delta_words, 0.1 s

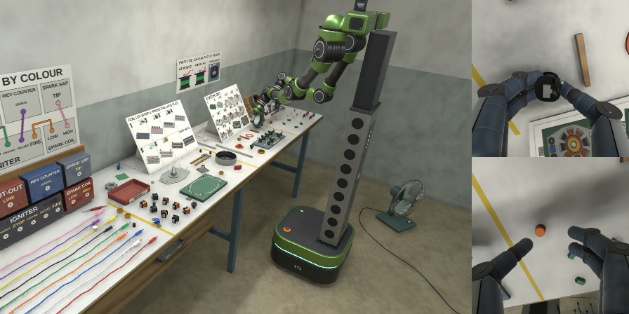R 342 822 2458, 0 100 0, 68 0 73, 44, tips 0 -31 145, 12 30 147, -12 31 147. L 222 886 2289, 0 100 0, -80 0 -60, 15, tips 0 15 144, 12 -17 146, -12 -17 146. Base. Camera 914, 4 45 89, 100 -9 0

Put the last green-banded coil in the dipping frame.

R right 0 tipaway 0 close 1t500500500i500500500m500500500 L up 36 ccw 1 close 15t500491496i500511497m500507498 B500500500
